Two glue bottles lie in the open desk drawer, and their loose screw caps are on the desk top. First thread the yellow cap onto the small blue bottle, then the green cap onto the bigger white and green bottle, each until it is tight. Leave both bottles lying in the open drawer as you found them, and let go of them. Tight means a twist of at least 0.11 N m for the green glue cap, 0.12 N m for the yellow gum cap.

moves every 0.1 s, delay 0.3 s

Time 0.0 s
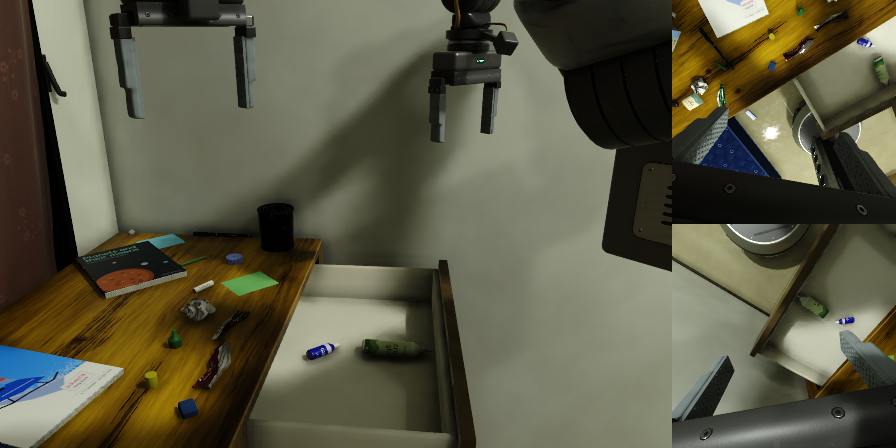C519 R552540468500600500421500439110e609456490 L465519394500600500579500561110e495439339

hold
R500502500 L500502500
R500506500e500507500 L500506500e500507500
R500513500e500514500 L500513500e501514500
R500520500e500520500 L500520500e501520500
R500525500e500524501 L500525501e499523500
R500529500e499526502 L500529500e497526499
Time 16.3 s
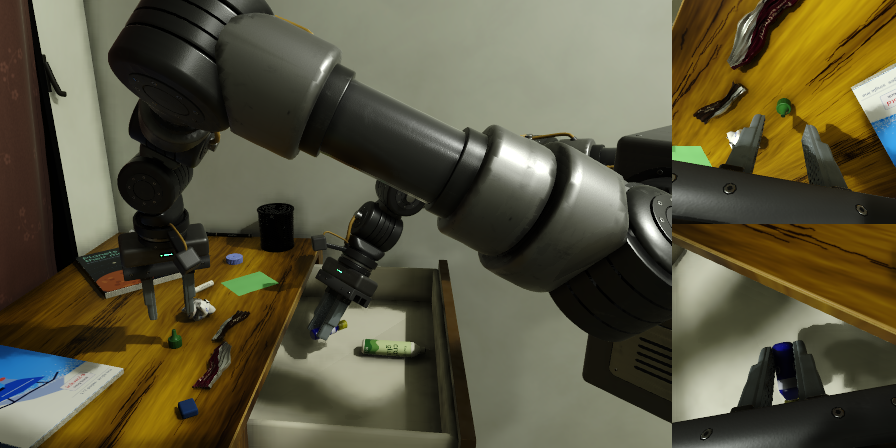C519 R491627462450580466445501583020e587556488 L441594426491597522408500462040e476503360

R499507501
R499503500
hold
hold
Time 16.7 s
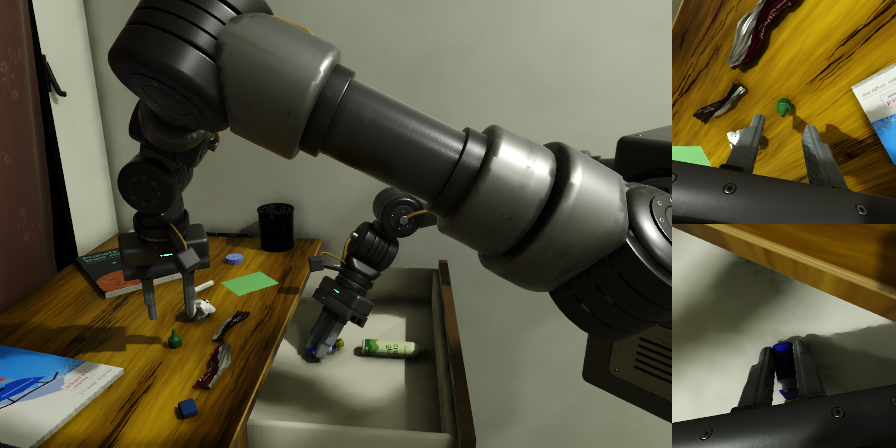C519 R490635463450580466445501583020e585562483 L441594427491597522408500462040e476503360

hold
R501500500500500500522
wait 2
R500500500
hold
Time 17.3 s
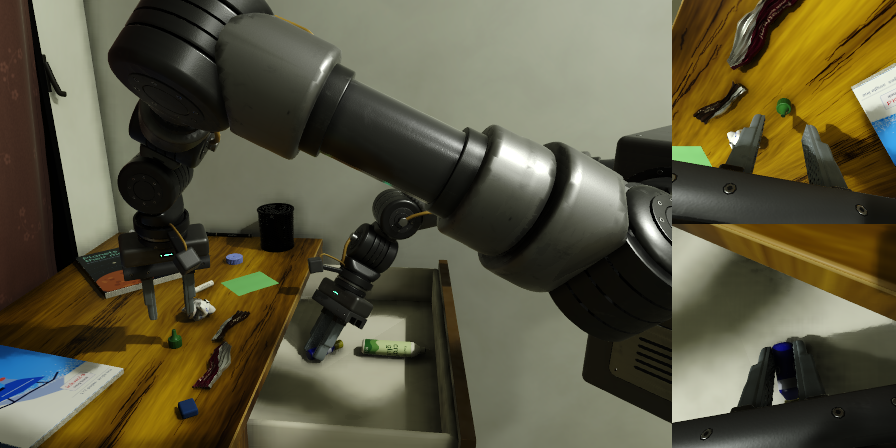C519 R489636463450579466445501583020e585563482 L441594427491597522408500462040e476503360

hold
R502497501
R505492503 L501500500
R510484507
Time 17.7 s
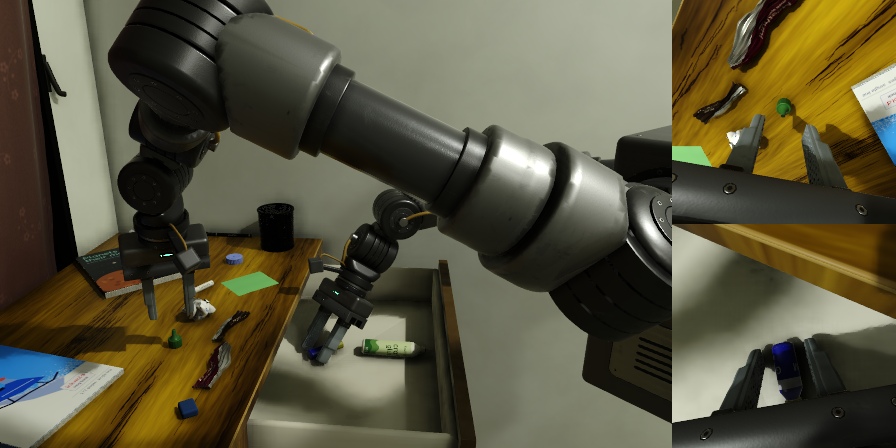C519 R489636463450579466445501583042e585563483 L441594427491597522408500462040e476503360

R516475511 L501500500
R524470512500503498514
R533473510501510495500
R543481505502520491500
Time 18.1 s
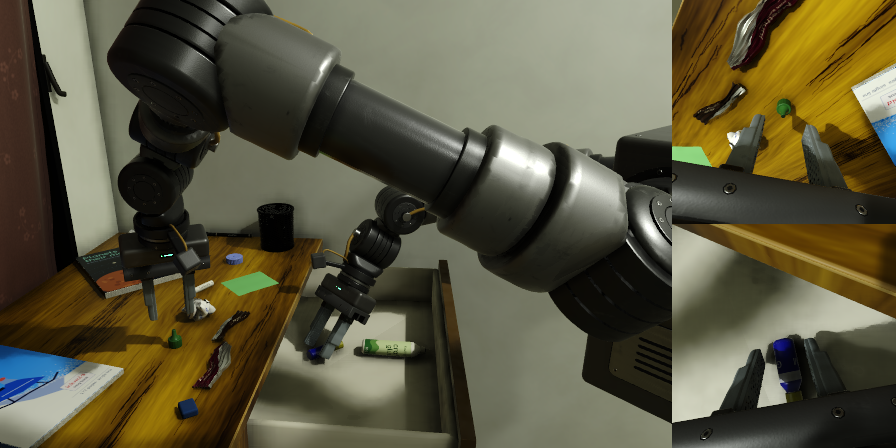C519 R491633464450580466445501583042e587561486 L441595426491597522408500462040e476503360

R554489499502530487500
R559494495503536486500
R556497494504537488500
R544499495504530491500e496484498
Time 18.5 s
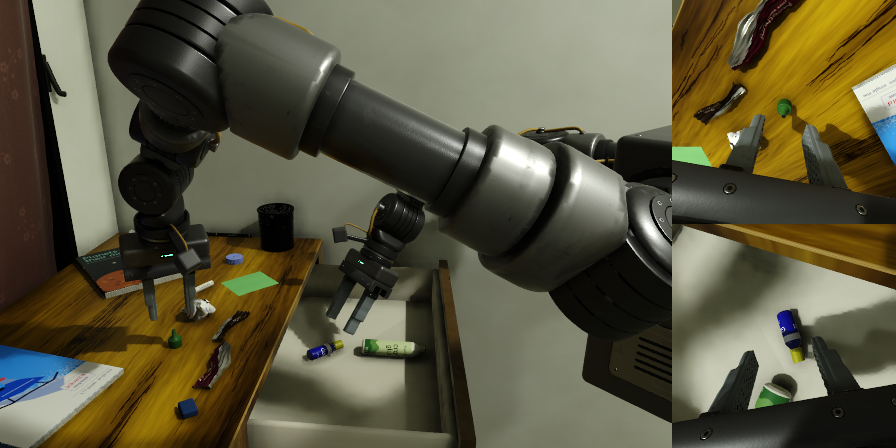C519 R504623468451583474457502590056e597555499 L441595427491597522408500462040e476503360

R528500497503520494500e493482496
R515500498502511497500e494487496
Re496493496
hold
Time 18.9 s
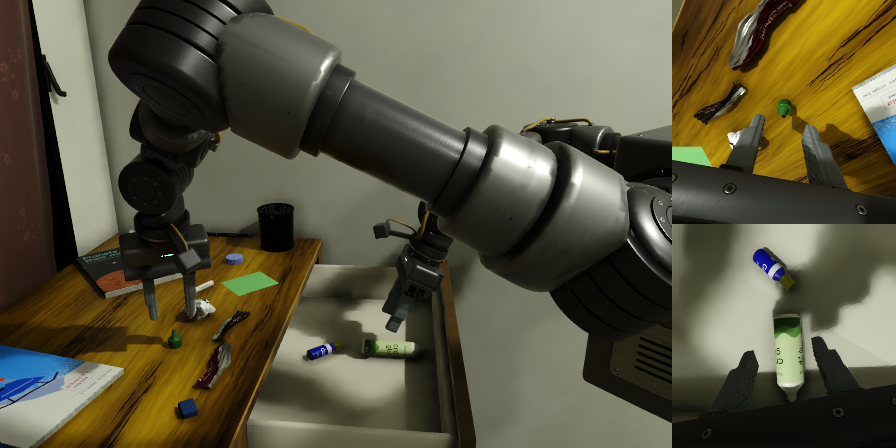C519 R525621466458591500503501600056e601551503 L441595426491597522408500462040e475503360

hold
hold
R496511501499500499500 L499511502501499500500
R491522501 L498522504
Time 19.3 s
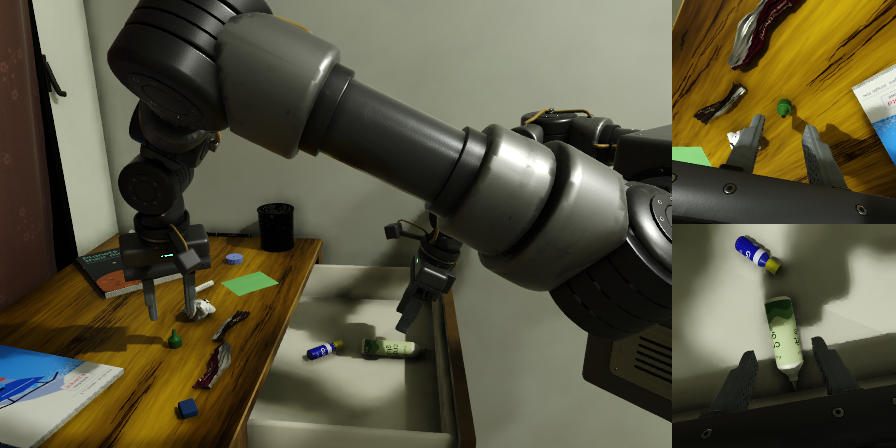C519 R529621465460592506513499599056e600547502 L441595427491597522408500462040e475503360

R487530501 L497530506
R486531501 L497529507
R490526501 L498522505
R493518501 L500514503
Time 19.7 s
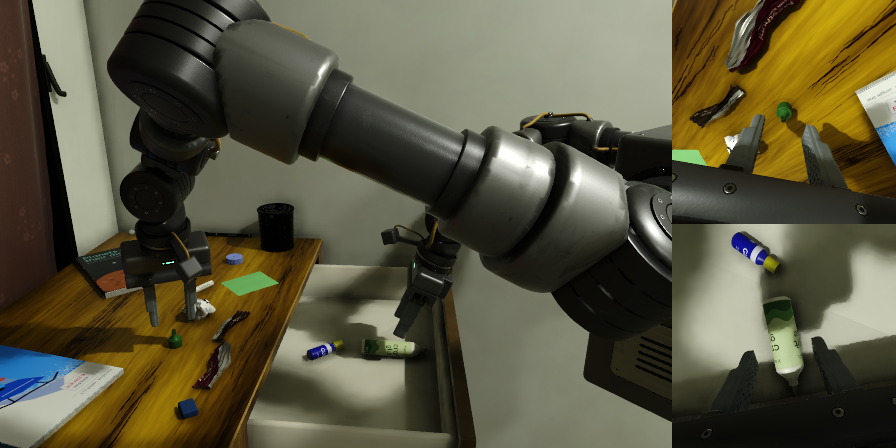C519 R527625466461592505513500599056e599550501 L441599427491597523408500461040e474505360

R496509500
R498504500 L500502500
hold
hold
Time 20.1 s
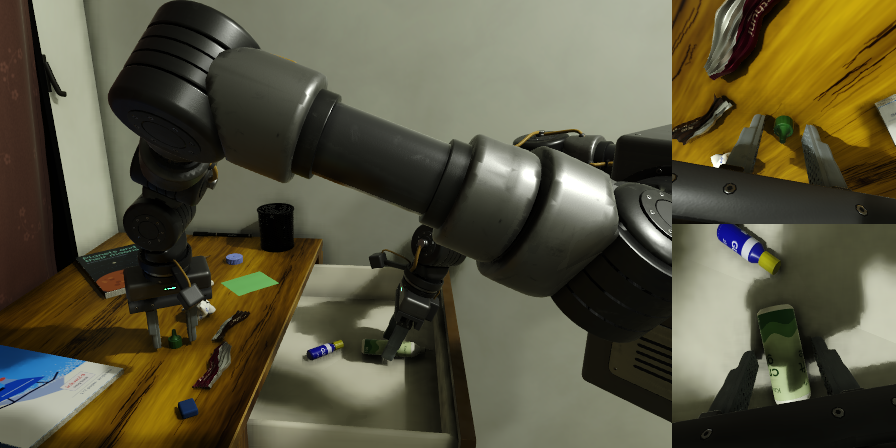C519 R523635466462592505513500599056e597557498 L440608429491597523408500461040e473510364

R501499500500500500460 L500500500500500500460
R501499500500500500460
R500499500500500500460
R500500500500501500460
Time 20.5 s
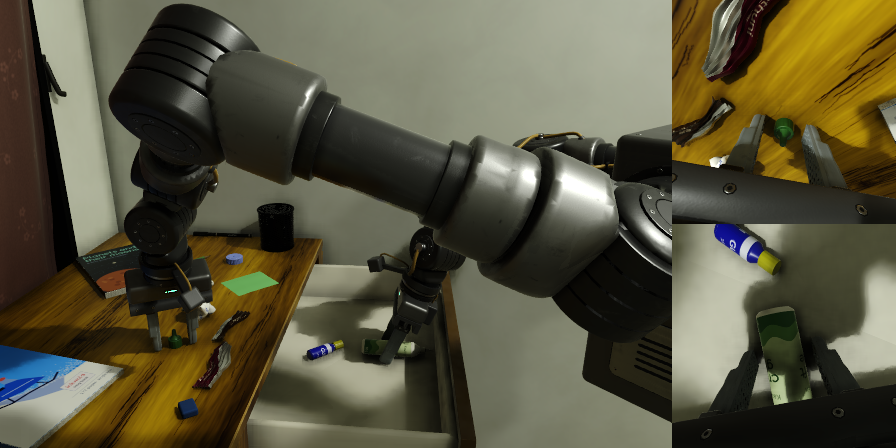C519 R522636466461592505513500599056e597558498 L440609429491597523408500461040e472511364

R500500500500500500463
hold
R500500500500500500500
hold
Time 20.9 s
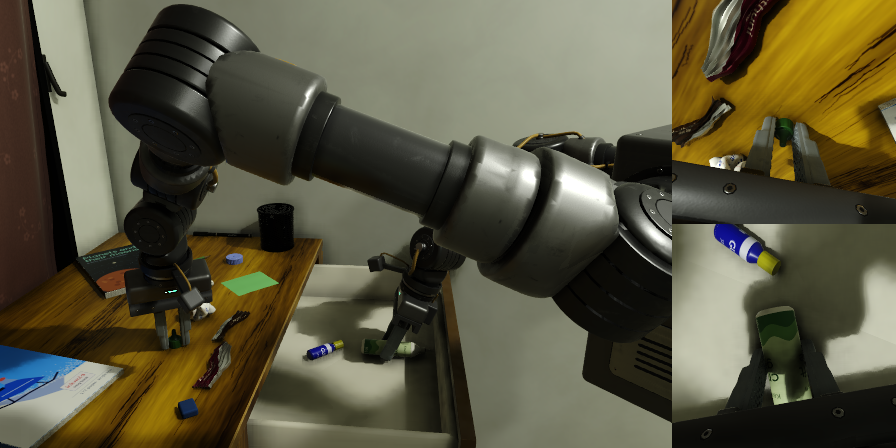C519 R522636466461592505513500599035e597558498 L440609429491597523408500461019e472511364

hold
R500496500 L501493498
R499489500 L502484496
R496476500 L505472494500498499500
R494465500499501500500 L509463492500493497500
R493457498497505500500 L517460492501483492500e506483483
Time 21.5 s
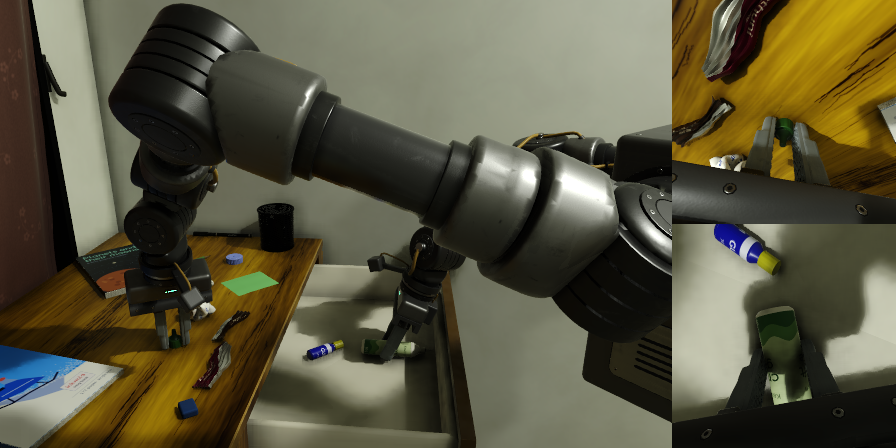C519 R522636466461592505513500599035e597558498 L440608429491597523408500461019e473510364

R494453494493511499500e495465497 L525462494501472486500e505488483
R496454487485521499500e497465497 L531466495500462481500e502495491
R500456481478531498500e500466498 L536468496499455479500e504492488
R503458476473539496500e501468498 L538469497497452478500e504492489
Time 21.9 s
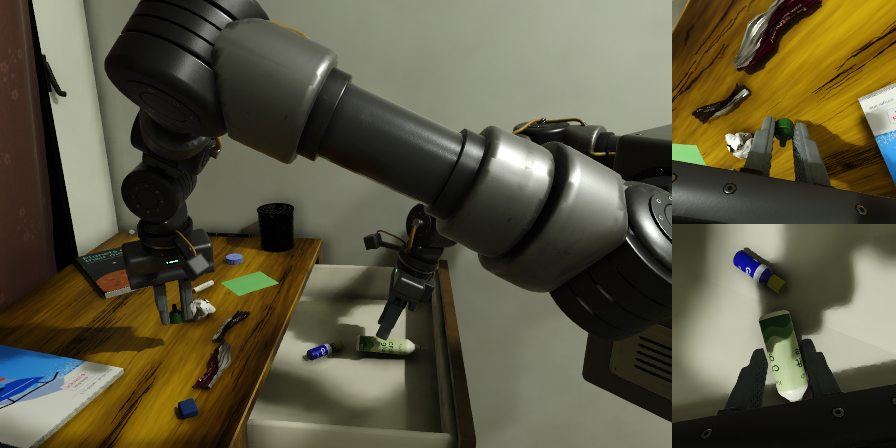C519 R520624466461592504516502599036e595550498 L443595426493597523413505451020e475503358

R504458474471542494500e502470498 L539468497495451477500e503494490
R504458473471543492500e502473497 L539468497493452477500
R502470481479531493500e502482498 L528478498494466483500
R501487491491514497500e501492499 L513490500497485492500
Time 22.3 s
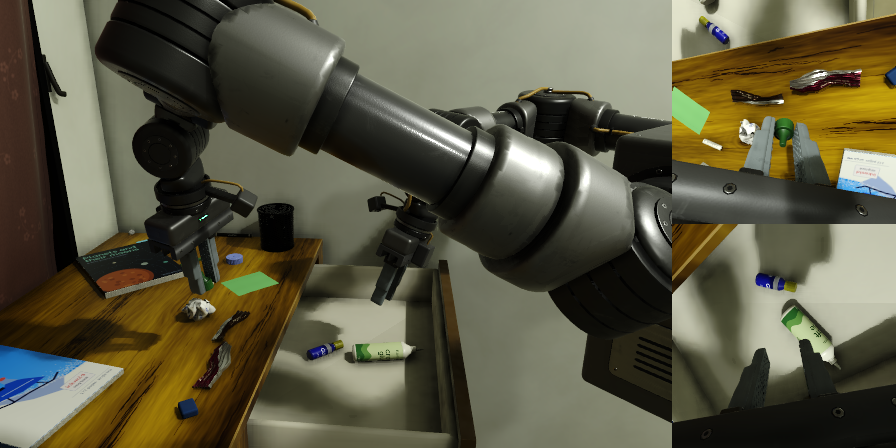C519 R520605459464593494552526581025e595536497 L457582425506597522458522412020e477500352

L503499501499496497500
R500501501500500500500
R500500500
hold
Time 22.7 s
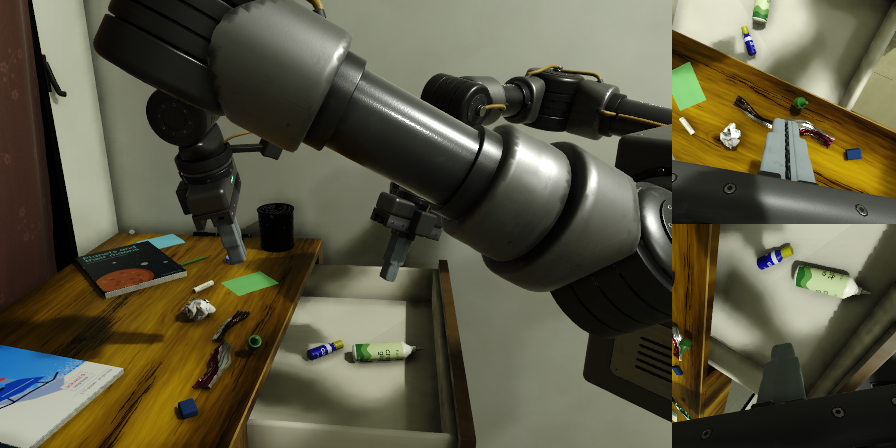C519 R521594451466592483582538543000e596528496 L468573424517596521507520402000e477499350

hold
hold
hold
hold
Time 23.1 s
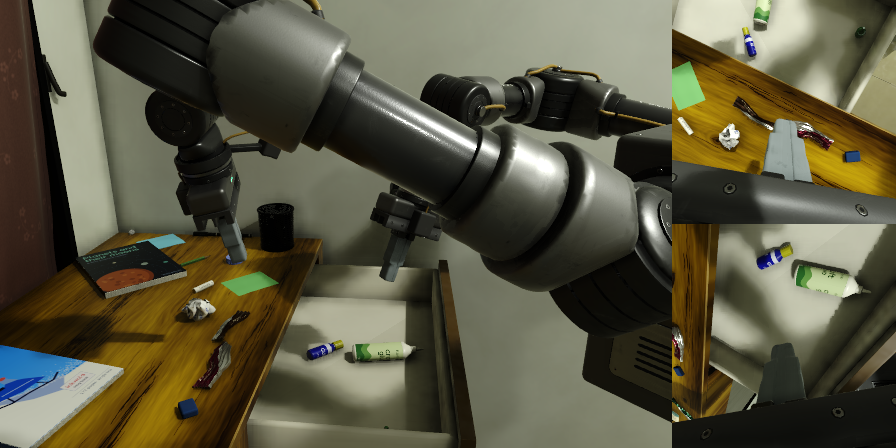C519 R521594451466592483582538543000e596528496 L468573424518596521508520402000e477499350

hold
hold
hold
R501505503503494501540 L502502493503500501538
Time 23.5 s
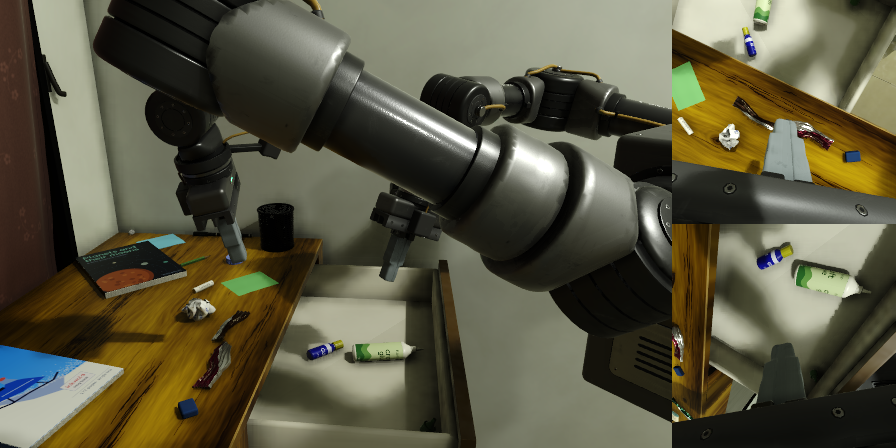C519 R521594451466592483582538543000e596528496 L467573424518596521508520402000e477499350

R502512506507487503540 L504506484507500502500
R504522509513475505540 L508511470514500503500
R505530512518465507540 L511515459519500504500
R505536516522458508540 L513517454522500505500
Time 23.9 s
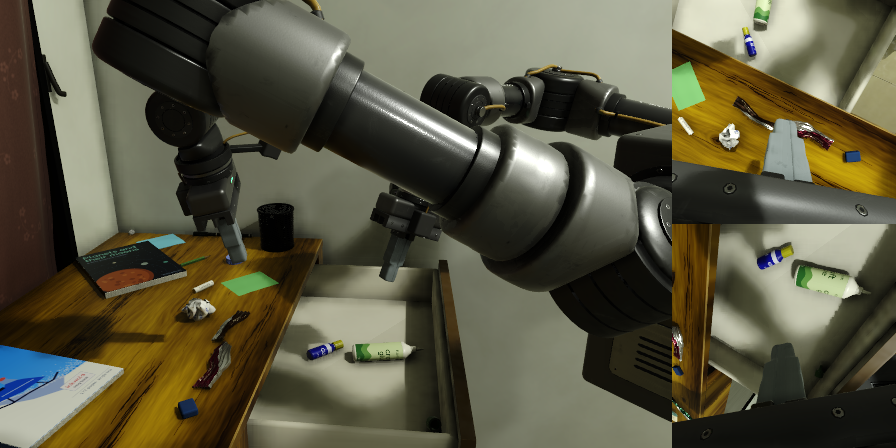C519 R521594452466592483580538545000e596528496 L468573423518596522508521403000e477500348

R505537516523457508527 L514517457523500505500
R506536517522458507500 L514516464523500504500
R506534516521461505500 L514516470524501503500e529617447
R504525512516470504500 L513515480525501502500e537609464
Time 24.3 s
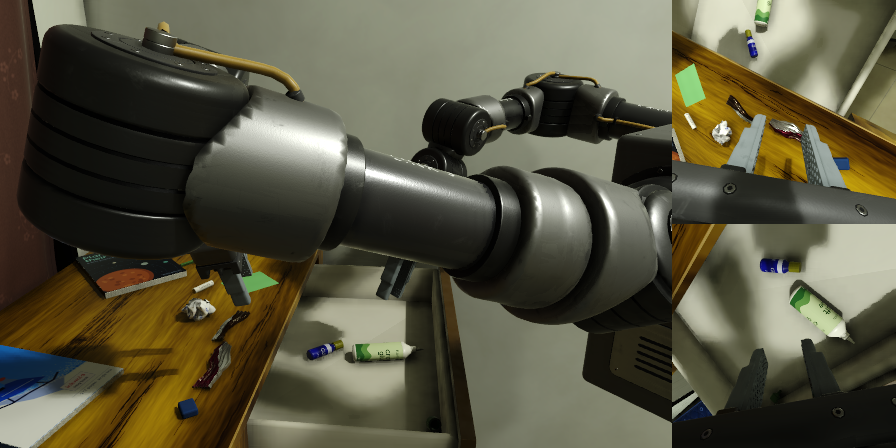C519 R522605456464593489549529582043e597531498 L471579408513589544506544410038e476518317

R502515507510481502500 L512514490525501501500e543593475
R501507504505491501500 L512510509526501499500
L512507528525502497500
L512505546521503495500
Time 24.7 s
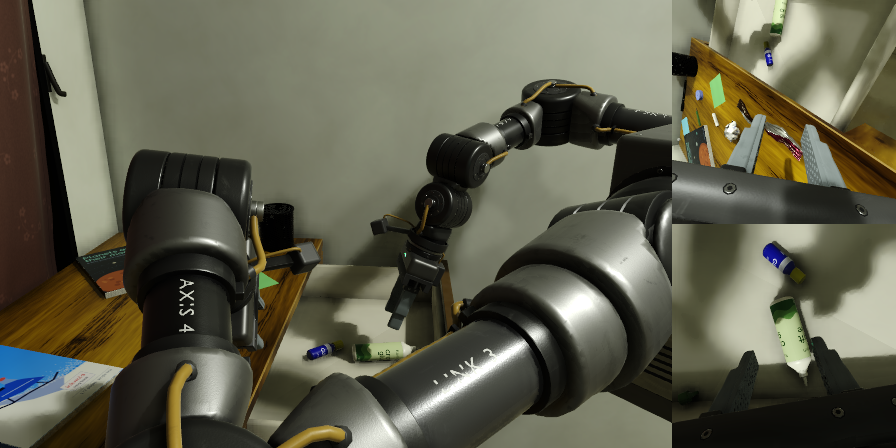C519 R524619462461592495498504600056e598535500 L477585397509569571503572430038e487562294

R500500500 L513504558516504493500
L515503560508504493500
L519503557500504492500e468501543
L522505547492504493500
